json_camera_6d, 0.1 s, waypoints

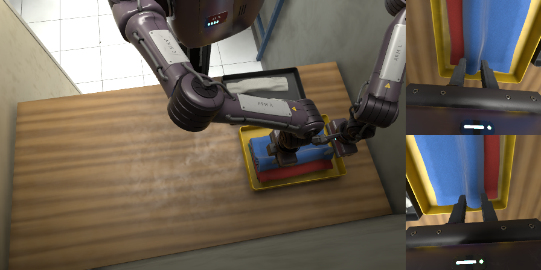R 238 71 921, -3 35 94, 17 93 -34, 25. L 419 42 937, -4 34 94, -17 -93 33, 25. Base. Camera 1012, 3 -33 -94
{"right": {"position": [0.238, 0.071, 0.921], "rotation": [0.984, -0.154, 0.088, 0.175, 0.925, -0.337], "gripper": 0.025}, "left": {"position": [0.419, 0.042, 0.937], "rotation": [-0.985, 0.147, -0.093, -0.170, -0.927, 0.334], "gripper": 0.025}, "base": [0.000, 0.000, 0.000]}

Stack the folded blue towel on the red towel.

{"right": {"position": [0.239, 0.080, 0.927], "rotation": [0.984, -0.153, 0.088, 0.172, 0.944, -0.281], "gripper": 0.025}, "left": {"position": [0.420, 0.051, 0.944], "rotation": [-0.985, 0.149, -0.091, -0.169, -0.945, 0.279], "gripper": 0.025}, "base": [0.000, 0.000, 0.000]}
